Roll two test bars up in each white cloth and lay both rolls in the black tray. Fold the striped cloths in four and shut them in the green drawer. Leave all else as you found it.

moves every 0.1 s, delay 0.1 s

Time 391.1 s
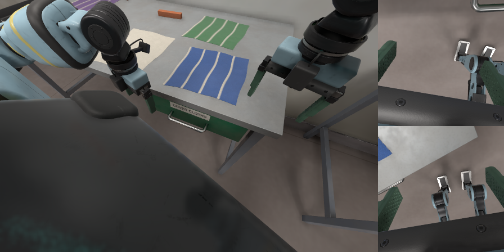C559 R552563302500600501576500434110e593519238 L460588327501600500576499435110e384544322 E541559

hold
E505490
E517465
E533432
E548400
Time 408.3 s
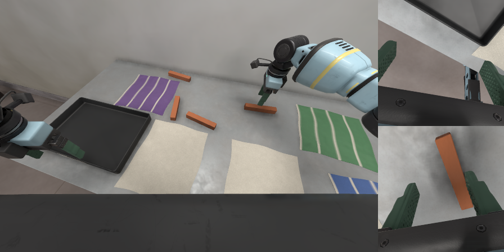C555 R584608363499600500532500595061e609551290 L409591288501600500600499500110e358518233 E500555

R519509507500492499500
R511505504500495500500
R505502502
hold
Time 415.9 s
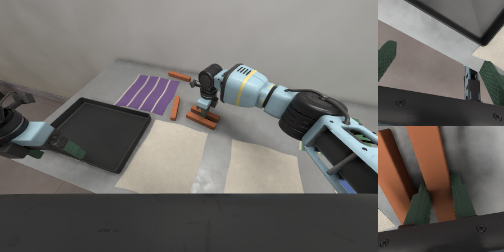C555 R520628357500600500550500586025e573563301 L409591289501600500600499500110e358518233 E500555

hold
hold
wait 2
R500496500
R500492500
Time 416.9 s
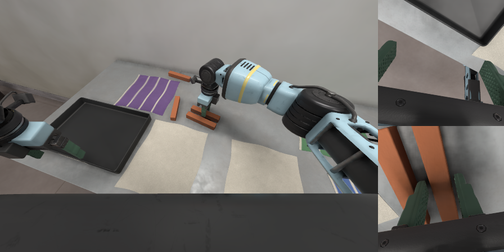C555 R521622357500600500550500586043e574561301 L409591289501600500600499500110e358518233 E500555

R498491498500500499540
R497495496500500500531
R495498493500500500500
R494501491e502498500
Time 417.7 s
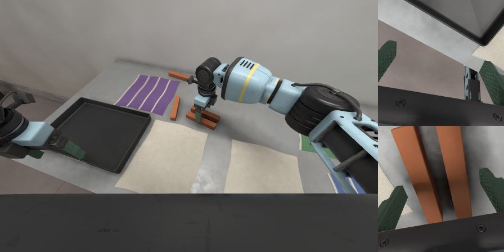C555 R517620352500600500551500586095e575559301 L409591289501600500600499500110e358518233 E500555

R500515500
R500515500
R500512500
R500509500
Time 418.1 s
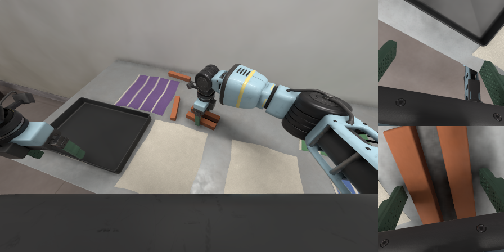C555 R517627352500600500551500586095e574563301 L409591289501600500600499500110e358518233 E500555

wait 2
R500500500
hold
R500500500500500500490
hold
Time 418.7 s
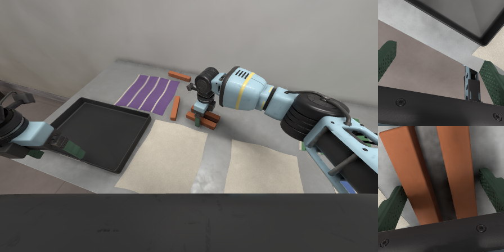C555 R517628352500600500551500586095e574564300 L409591289501600500600499500110e358518233 E500555

hold
hold
R500500500500500500491
hold
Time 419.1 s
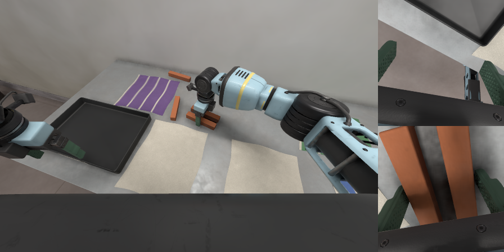C555 R517628352500600500551500586085e574564300 L409591289501600500600499500110e358518233 E500555

R500500500500500500493
hold
R500500500500500500493
hold
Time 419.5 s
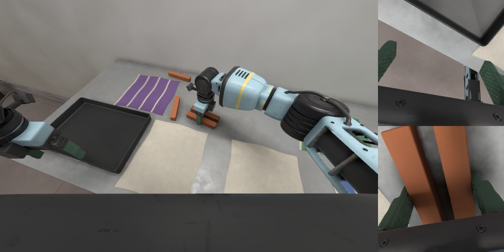C555 R517628352500600500551500586069e574564300 L409591289501600500600499500110e358518233 E500555

R500500500500500500493
hold
R500500500500500500493
hold
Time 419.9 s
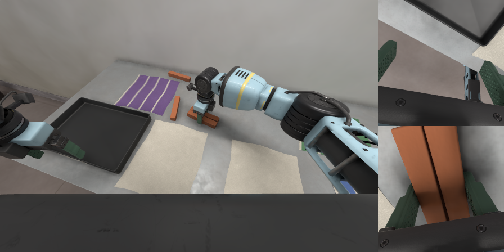C555 R517628352500600500551500586056e574564300 L409591289501600500600499500110e358518233 E500555

R500500500500500500488
hold
hold
hold
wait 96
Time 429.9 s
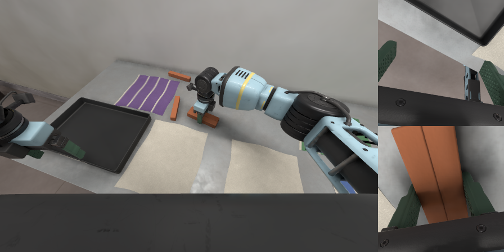C555 R517628352500600500551500586052e574564301 L409591289501600500600499500110e358518233 E500555

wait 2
R500498500
R500495500
R500490500
R500485500
R500483498500499500500
R500482496500497500500
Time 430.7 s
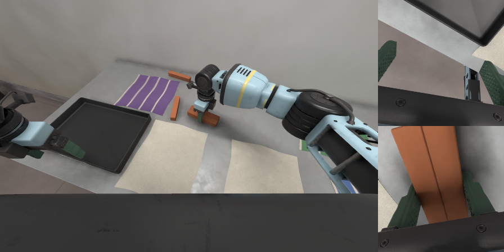C555 R517625352500600500551500586052e575562301 L409591289501600500600499500110e358518233 E500555

R500483492500494500500
R500484488499491500500
R500487484499488500500e511491500
R501489483500487500500
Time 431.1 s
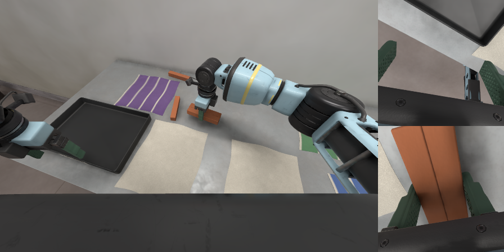C555 R517618348500600500543500590052e578559301 L409591289501600500600499500110e358518233 E500555

R501490485500488500500
R500492487499489500500
R500494490499492500500
R500496494500496500500
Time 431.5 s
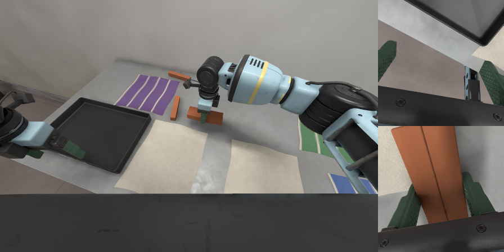C555 R517614342500600500525500597052e582557300 L409591289501600500600499500110e358518233 E500555

hold
R500498499500499500500
hold
hold
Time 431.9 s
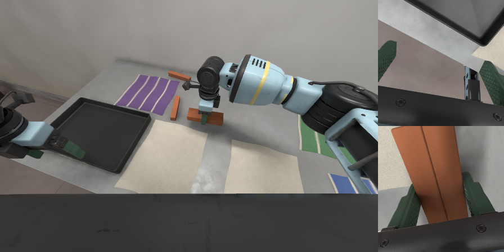C555 R517613340500600500521500598052e583557300 L409591289501600500600499500110e358518233 E500555

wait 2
B499499498
B498498497
B497496496
B496495495
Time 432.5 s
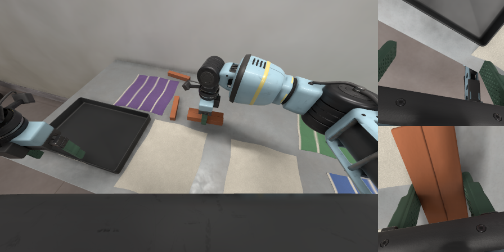C555 R517613340500600500521500598052e583556300 L409591289501600500600499500110e358518233 E500555

B495494493
B495494492
R500499500 B495493492
B495492491
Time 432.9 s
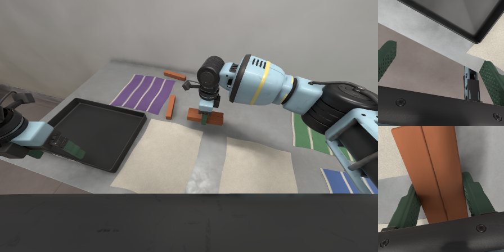C555 R517613340500600500521500598052e583557300 L409591289501600500600499500110e358518233 E500555

B494492491
B493492491
B494492491
B494492491
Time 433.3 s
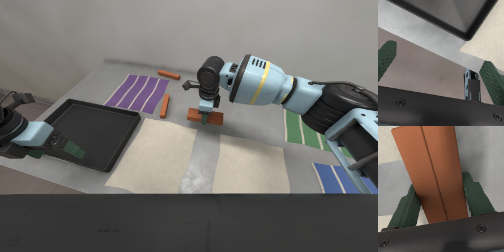C555 R517613340500600500521500598052e583557300 L409591288501600500600499500110e358518232 E500555

B494492491
B495493492
B496494493
B496495494
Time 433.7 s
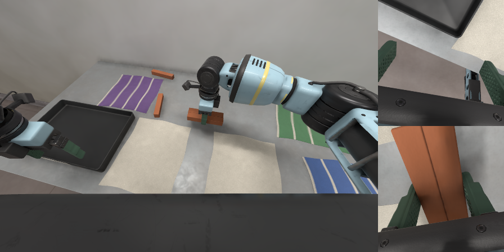C555 R517613340500600500521500598052e583557300 L409591289501600500600499500110e358518233 E500555

B497496495
B498497497
B499498498
hold
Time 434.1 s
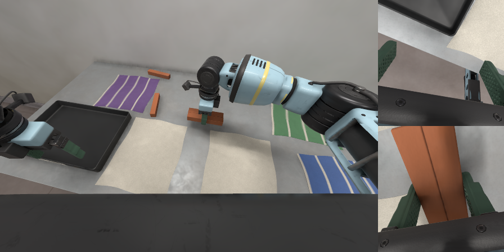C555 R517613340500600500521500598052e583557300 L409591289501600500600499500110e358518233 E500555

B499499499
B498498498
B497497496
B497496495
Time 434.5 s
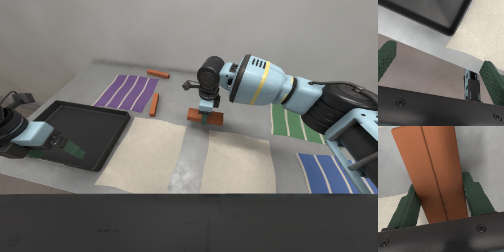C555 R517613340500600500521500598052e584557300 L409591289501600500600499500110e358518233 E500555

B496495494
B495494493
B495493492
B495492492
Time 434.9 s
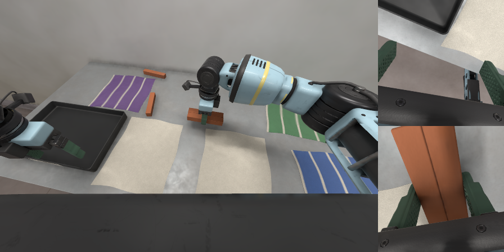C555 R517613340500600500521500598052e583557300 L409591288501600500600499500110e358518232 E500555

B494492491
B494492491
B494492491
B494492491
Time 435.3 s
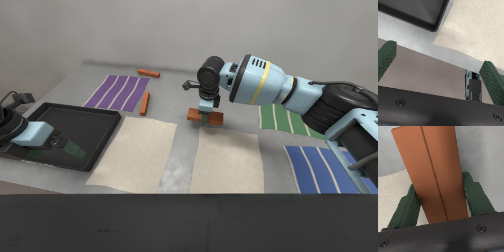C555 R517613340500600500521500598052e583557300 L409591289501600500600499500110e358518233 E500555

B494492491
B494493492
B495494493
B496495493
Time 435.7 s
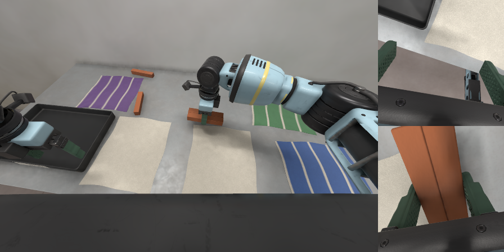C555 R517613340500600500521500598052e583557300 L409591289501600500600499500110e358518233 E500555

B497496494
B498496496
B498497498
hold
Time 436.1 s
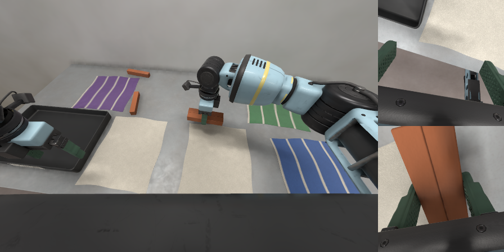C555 R517613340500600500521500598052e583557300 L409591289501600500600499500110e358518233 E500555

B499500499
B499499498
B498497497
B497496496
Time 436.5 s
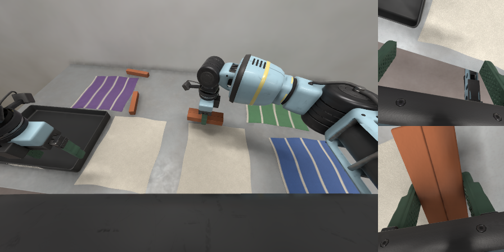C555 R518613340500600500521500598052e584557300 L409591289501600500600499500110e358518233 E500555

B497495494
B496494493
B495493492
B494493492
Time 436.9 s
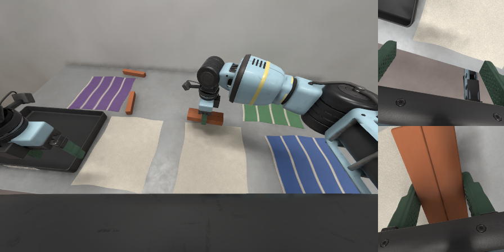C555 R517613340500600500521500598052e583557300 L409591289501600500600499500110e358518233 E500555

B494492491
B494492491
B494492491
B494492491
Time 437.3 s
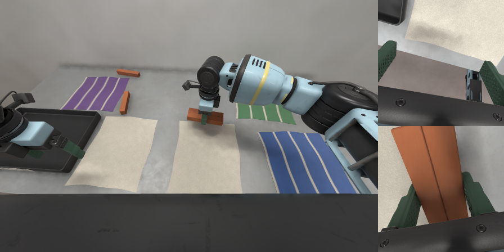C555 R517613340500600500521500598052e583557300 L409591289501600500600499500110e358518233 E500555

B494492491
B494493491
B495493492
B496494493
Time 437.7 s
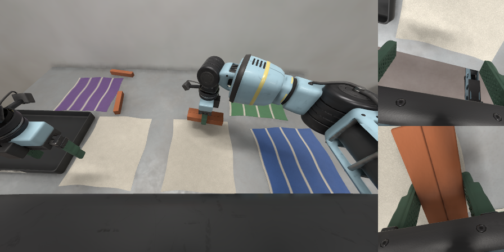C555 R517613340500600500521500598052e583557300 L409591289501600500600499500110e358518233 E500555

B496495495
B497496496
B498497497
hold
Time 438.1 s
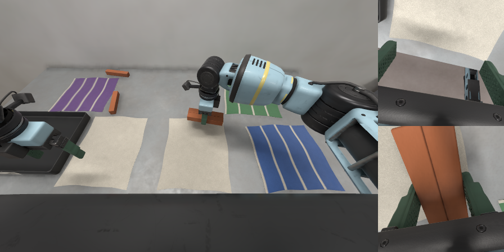C555 R517613340500600500521500598052e583557300 L409591289501600500600499500110e358518233 E500555

B499499499
B498498497
B497496495
B496495494
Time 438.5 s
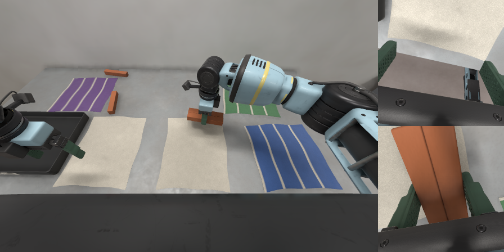C555 R517613340500600500521500598052e584557300 L409591288501600500600499500110e358518232 E500555

B496495494
B497496496
hold
hold
